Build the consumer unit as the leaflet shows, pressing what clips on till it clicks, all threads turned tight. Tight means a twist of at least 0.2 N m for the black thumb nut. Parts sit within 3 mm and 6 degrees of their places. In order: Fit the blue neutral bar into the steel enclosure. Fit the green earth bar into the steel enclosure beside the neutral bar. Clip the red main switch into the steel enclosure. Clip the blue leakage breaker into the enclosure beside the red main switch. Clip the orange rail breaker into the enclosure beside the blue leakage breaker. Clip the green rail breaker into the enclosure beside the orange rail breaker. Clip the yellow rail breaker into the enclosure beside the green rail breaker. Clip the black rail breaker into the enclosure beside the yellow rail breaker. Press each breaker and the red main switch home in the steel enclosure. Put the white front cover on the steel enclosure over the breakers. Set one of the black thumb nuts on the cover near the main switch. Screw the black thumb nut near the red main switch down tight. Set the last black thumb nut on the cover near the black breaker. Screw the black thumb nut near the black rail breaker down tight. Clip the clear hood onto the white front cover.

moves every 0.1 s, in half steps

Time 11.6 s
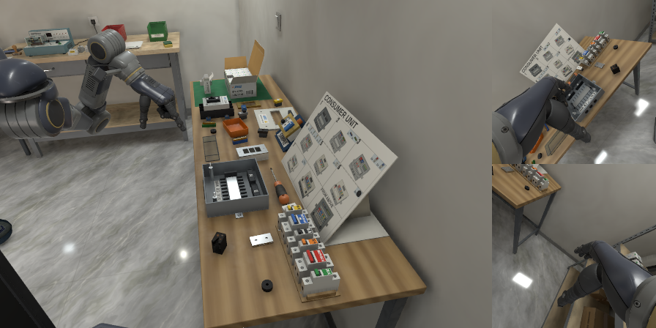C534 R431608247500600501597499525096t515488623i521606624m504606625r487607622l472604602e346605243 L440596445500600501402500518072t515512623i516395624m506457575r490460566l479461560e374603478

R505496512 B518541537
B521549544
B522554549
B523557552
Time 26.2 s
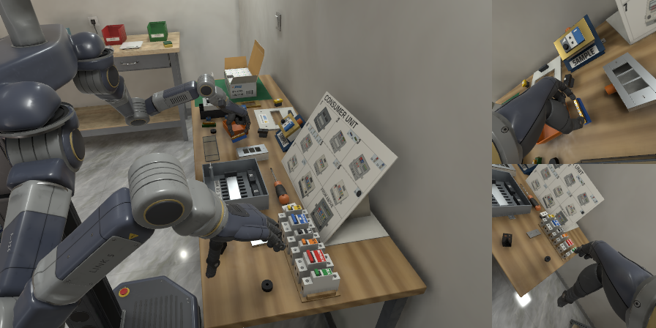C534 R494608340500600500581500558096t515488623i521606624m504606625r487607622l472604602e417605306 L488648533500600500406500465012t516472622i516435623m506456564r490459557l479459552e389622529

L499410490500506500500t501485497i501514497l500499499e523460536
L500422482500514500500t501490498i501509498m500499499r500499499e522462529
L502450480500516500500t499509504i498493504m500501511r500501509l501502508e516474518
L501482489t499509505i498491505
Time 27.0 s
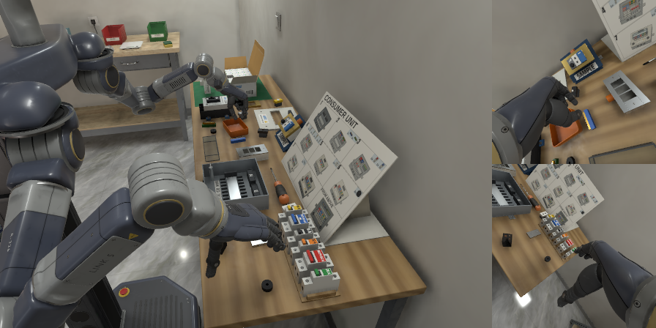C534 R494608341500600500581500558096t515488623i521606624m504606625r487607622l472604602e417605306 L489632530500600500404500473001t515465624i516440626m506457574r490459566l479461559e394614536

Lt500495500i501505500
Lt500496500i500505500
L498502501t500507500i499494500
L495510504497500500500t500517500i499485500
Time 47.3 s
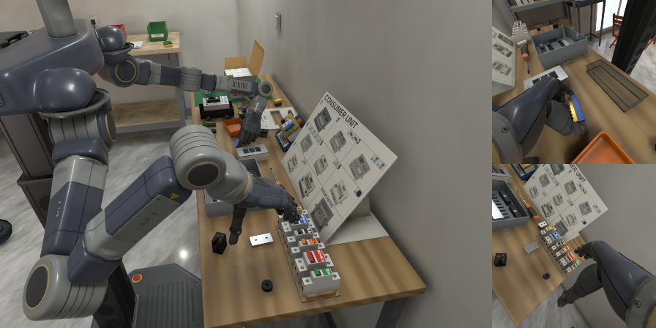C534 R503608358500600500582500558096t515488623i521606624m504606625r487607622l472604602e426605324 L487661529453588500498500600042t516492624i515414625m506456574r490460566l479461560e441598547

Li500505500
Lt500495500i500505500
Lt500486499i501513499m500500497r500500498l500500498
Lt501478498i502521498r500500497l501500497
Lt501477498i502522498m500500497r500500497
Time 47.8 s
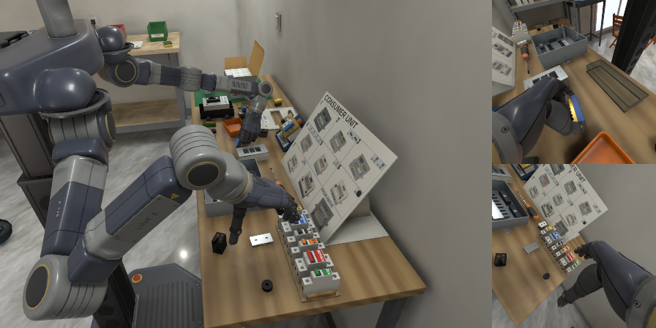C534 R503608358500600500582500558096t515488623i521606624m504606625r487607622l472604602e426605324 L487661529453588500498500600039t516490624i515417625m506456572r490460564l479461558e441598547

Lt501476497i502523497m500500497r500500497l501499497
Lm500500497r500500497
Lm500500497r500500497l500500498
Lm500500497r500500497l500500498
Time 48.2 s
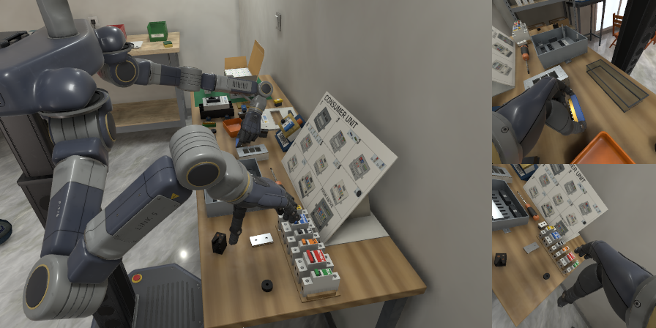C534 R503608358500600500582500558096t515488623i521606624m504606625r487607622l472604602e426605324 L487661529453588500498499600038t516490624i516417625m506456568r490460561l479460555e441598547

hold
L497490500m500500497r500499497l500499498
L497474500500500497500
L497468500500500494500
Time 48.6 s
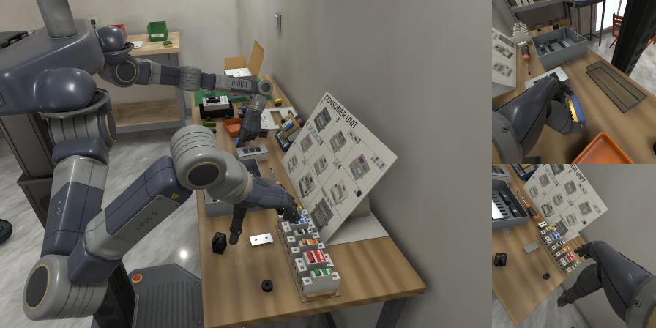C534 R503608358500600500582500558096t515488623i521606624m504606625r487607622l472604602e426605324 L487658528453588500498499600038t516490624i516417625m506456565r490459557l479459552e440598548

L494478500500498487500i501523497m500499498r499499499l500499499
L492488499502498480500
L490496501502498475500
L489498499501498470500r500498499l500500499e443508528
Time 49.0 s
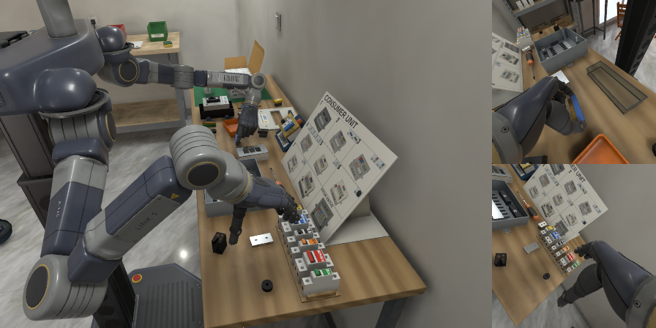C534 R503608358500600500582500558096t515488623i521606624m504606625r487607622l472604602e426605324 L486655528463593500498499600039t516490624i515417625m506455563r490458557l478458552e431599553

L489498499500498466500e436510526
L489500499501498465500
L487500498503498466500
L487500498503498466500
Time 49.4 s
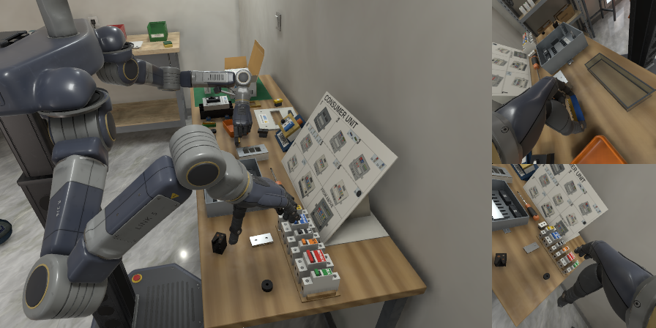C534 R503607358500600500582500558096t515488623i521606624m504606625r487607622l472604602e426605324 L485656528491600501496498600039t516490624i515417625m506455563r490457556l478458551e416602558

L489500499501498465500
L489500499501498465500
L487502498503498466500e437526494
L487502498503500466500e438526490
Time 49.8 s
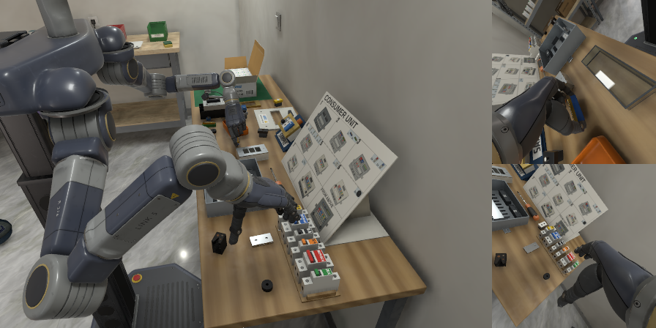C534 R503608358500600500582500558096t515488623i521606624m504606625r487607622l472604602e426605324 L484656528518598503493498600039t516490624i515417625m506455563r490457556l478458551e401608557

L489502499501500467500e438532480
L490502498501498467500e438536471
L490504498503498466500e439536466
L489504499503498466500e439538460
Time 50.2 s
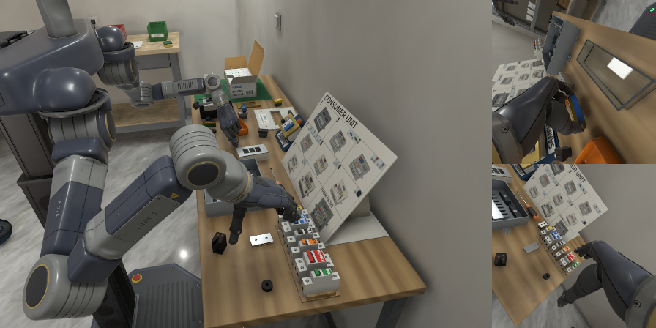C534 R503607358500600500582500558096t515488623i521606624m504606625r487607622l472604602e426605324 L483657527542591505492498600039t516490624i515417625m506455563r490457556l478458551e387616552

L487502498503498466500e443540452
L490502498503498466500e445540445
L490504498501500465500e451538440
L492504499501500470500e460532444
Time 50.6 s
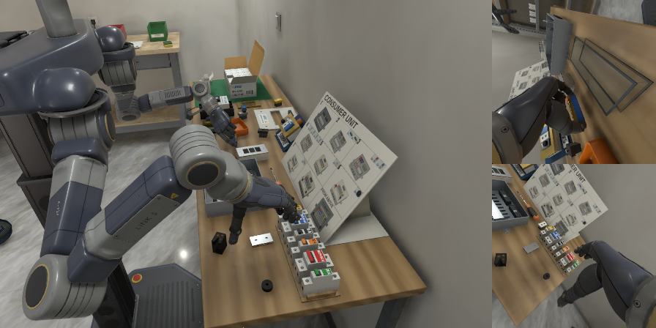C534 R503607358500600500582500558096t515488623i521606624m504606625r487607622l472604602e426605324 L482657527564576507491499600039t516490624i515417625m506455563r490457556l478458551e375625540

L493502498502498477500
L499496493502502480500e471476512
L499498493501502483500e464404587
L491506505500498487500e469394587
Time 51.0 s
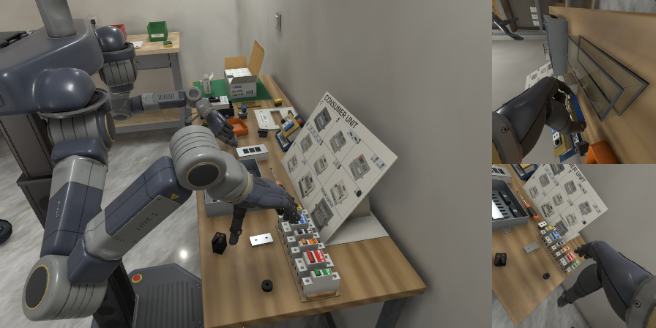C534 R503608358500600500582500558096t515488623i521606624m504606625r487607622l472604602e426605324 L482656526576565508491499600039t516490624i515417625m506455563r490457556l478458551e368618543

L488508508500496487500e479444537
L493504504501498489500e488482508
Le497490505
hold
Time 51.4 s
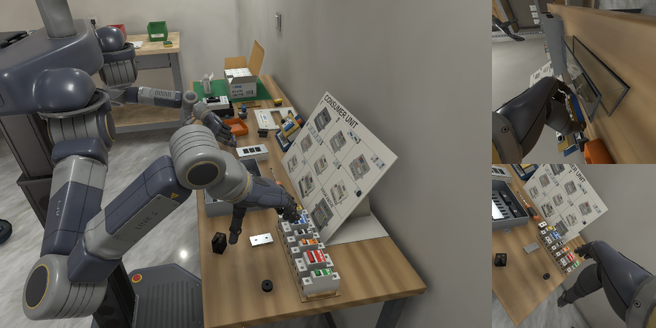C534 R503607358500600500582500558096t515488623i521606624m504606625r487607622l472604602e426605324 L481657527580559509489500599039t516490624i515417625m506455563r490457556l478458551e364610548

hold
hold
hold
L497504500
L496510498499500498500
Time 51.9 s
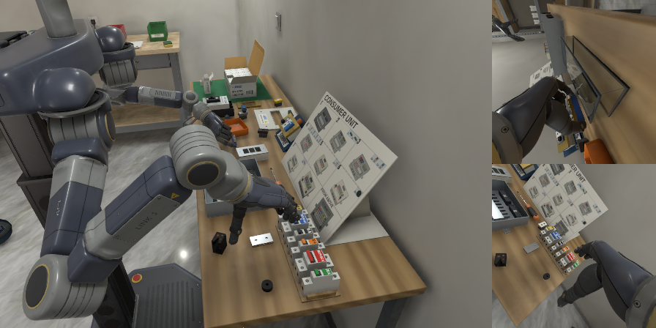C534 R503608358500600500582500558096t515488623i521606624m504606625r487607622l472604602e426605324 L481657527580560509489500599039t516490624i515417625m506455563r490457556l478458551e365610548

L497514500e499506496
L497512500
L497510500
L497506500
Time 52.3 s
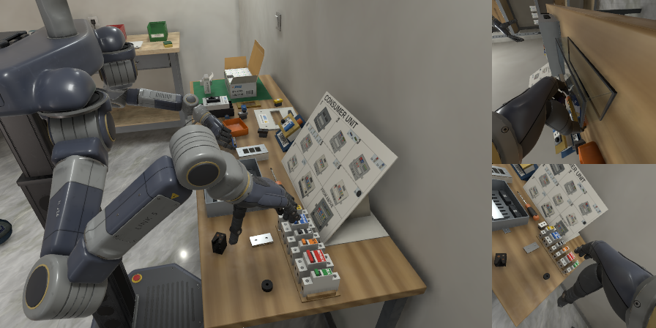C534 R503608358500600500582500558096t515488623i521606624m504606625r487607622l472604602e426605324 L481661527580559509489500599039t516490624i515417625m506455563r490457556l478458551e364612547

L498504501
hold
hold
Lt501482498i502517498
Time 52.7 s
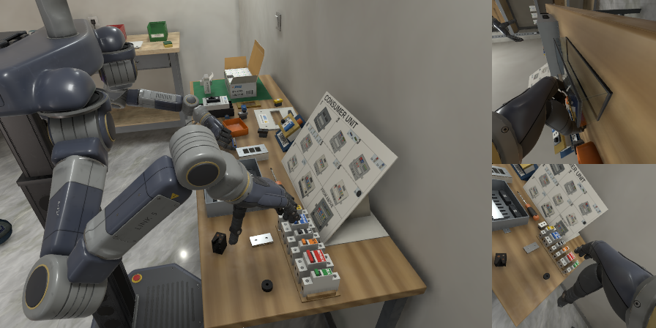C534 R503607358500600500582500558096t515488623i521606624m504606625r487607622l472604602e426605324 L481661527580559509489500599039t515490624i515417625m506455563r490457556l478458551e365612546

Lt500494500i500506500
Lt500501500i500499500
Lt500502500i500498500
Lt500503500i500497500
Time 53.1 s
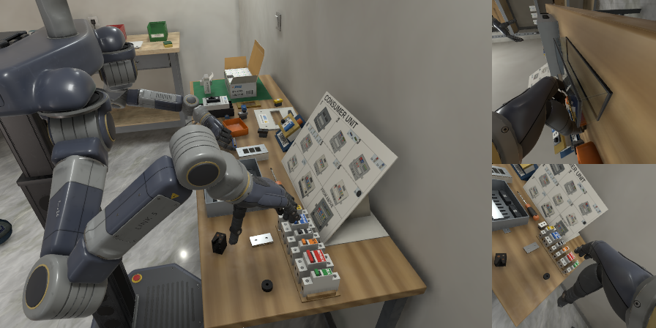C534 R503608358500600500582500558096t515488623i521606624m504606625r487607622l472604602e426605324 L481661527580559509489500599042t515492624i515415625m506455563r490457556l478458551e365612546

Lt500504500i500496500
Lt500508500i500493500m500501505r500502504l500501504
Lt500506500m500502507r500501503l500501503
Lm500501507r500502506l501502506
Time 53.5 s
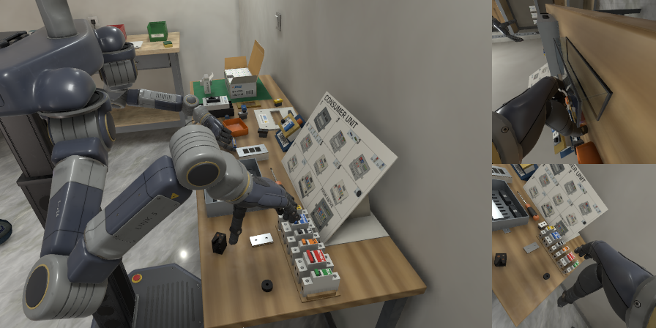C534 R503608358500600500582500558096t515488623i521606624m504606625r487607622l472604602e426605324 L481661527580559509489500599052t515499624i515408625m506457567r490458559l478459553e365612546

Lm500500506r500501504l501500503
Lr500500504l500499503
Lm500500503r500500502l500500502
Lr500500502
hold
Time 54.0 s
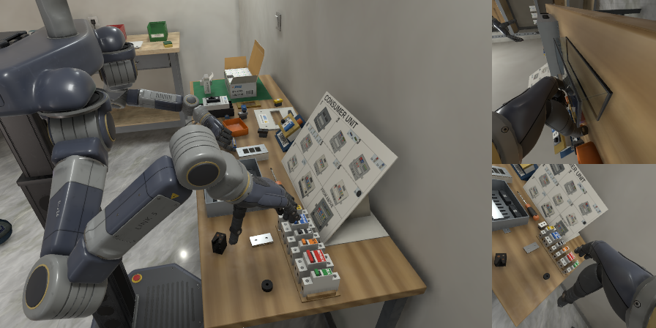C534 R503608358500600500582500558096t515488623i521606624m504606625r487607622l472604602e426605324 L481661527580559509489500599053t515500624i515407625m506457574r490459564l478460558e365612546

Lr500500502l501500501
L497496500r500501501
L497482500r500501501l500501501
L499466498
L500466500500500506500
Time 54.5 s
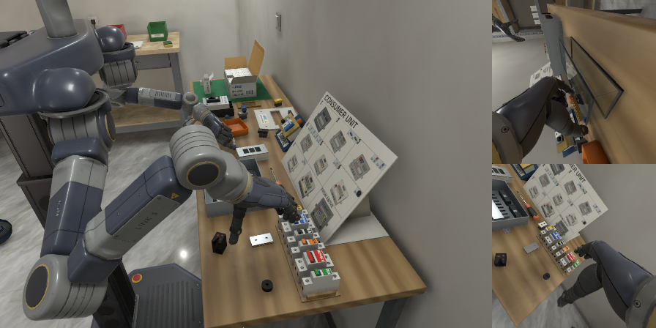C534 R503608358500600500582500558096t515488623i521606624m504606625r487607622l472604602e426605324 L481658527580559509489500599053t515500624i515407625m506457574r490460566l478461560e364610547

L500476500499500511500e516462534
L501484502499500517500l501500500e526452543
L503488500497500524500
L503490500496500530500
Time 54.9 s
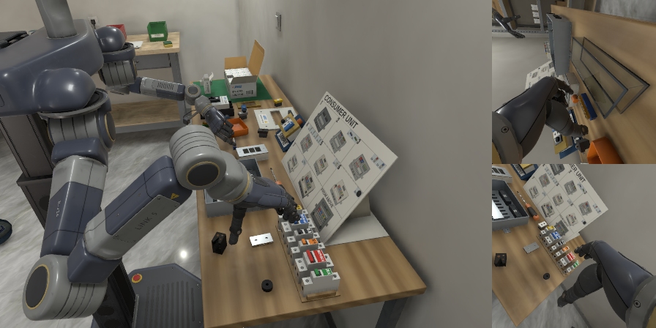C534 R503608358500600500582500558096t515488623i521606624m504606625r487607622l472604602e426605324 L481654527571569508489500599053t515500624i515407625m506457574r490460566l479461560e370600556

L504490502498500531500
L504490502498500531500
L503490500496500532500
L503490500496500532500e561452524
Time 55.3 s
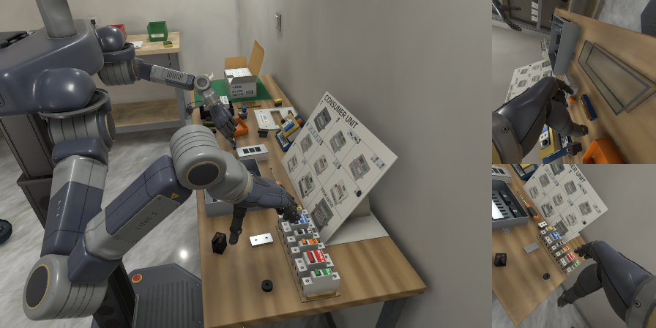C534 R503608358500600500582500558096t515488623i521606624m504606625r487607622l472604602e426605324 L481653527552585506489500599053t515500624i515407625m506457574r490460566l479461560e382589564

L503490500496502532500e562452520
L504490502495500531500e560458514
L506492500496500530500e560468509
L506492500498500531500
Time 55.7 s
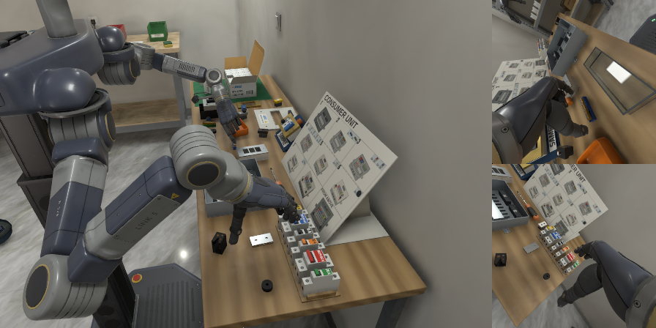C534 R503608358500600500582500558096t515488623i521606624m504606625r487607622l472604602e426605324 L482651527531595503489500599053t515500624i515407625m506457574r490460566l479461560e395580568

L506492500496500532500
L504492502498500531500
L503492500498500528500
L503494500497500521500
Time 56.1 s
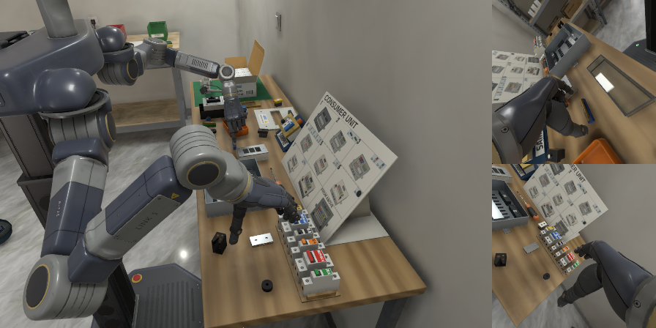C534 R503608358500600500582500558096t515488623i521606624m504606625r487607622l472604602e426605324 L482650527508600501489500599053t515500624i515407625m506457574r490460566l479461560e408576567

L500496500497500515500
hold
hold
L498500501
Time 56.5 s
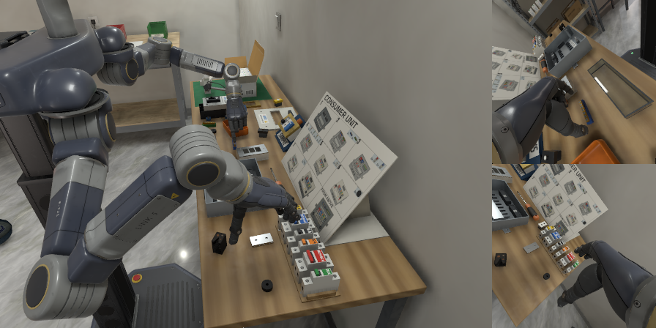C534 R503607358500600500582500558096t515488623i521606624m504606625r487607622l472604602e426605324 L482649527501600500489500599053t515500624i515407625m506457574r490460566l479461560e411576567

hold
hold
L500518500501502502500e513504497
L500536500e515514495
L498540501e512522495
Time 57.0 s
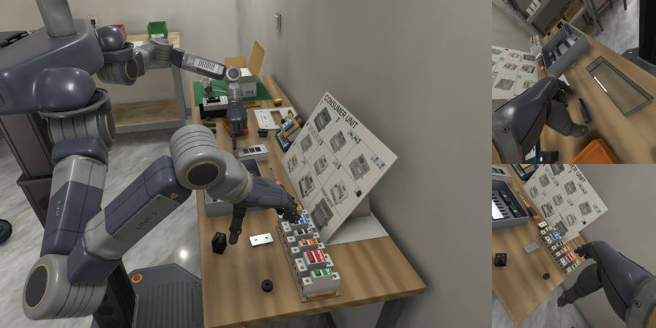C534 R503607358500600500582500558096t515488623i521606624m504606625r487607622l472604602e426605324 L483653527500600500490500600053t515500624i515407625m506457574r490460566l479461560e413577566

L498534501e507520496
L497518500
L497504500
hold
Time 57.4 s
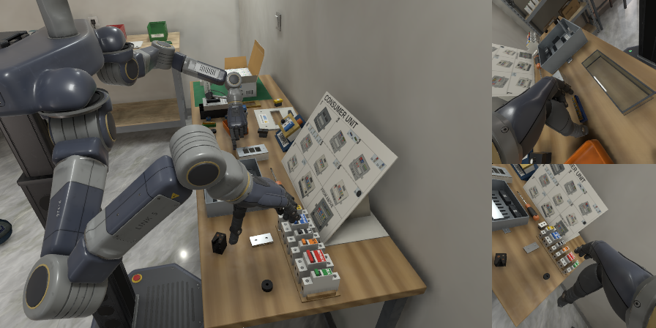C534 R503607358500600500582500558096t515488623i521606624m504606625r487607622l472604602e426605324 L483658528500600500490500600053t515500624i515407625m506457574r490460566l479461560e413580566

hold
Lt500495500i500505500
hold
Lt500495500i500504500
